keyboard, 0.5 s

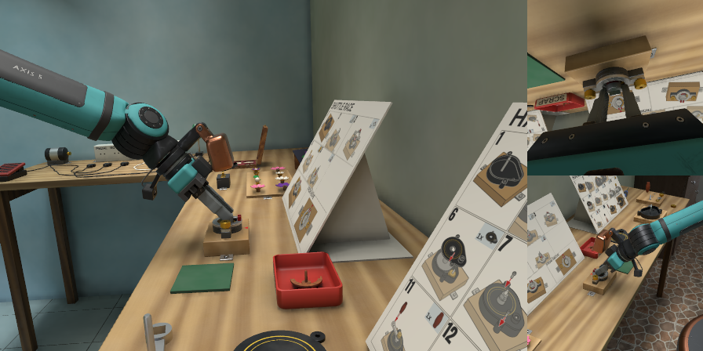R -86 219 719, 66 75 3, -4 0 100, 25. Camera 284, -1 20 98, 100 5 0

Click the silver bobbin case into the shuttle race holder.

> s1 z11
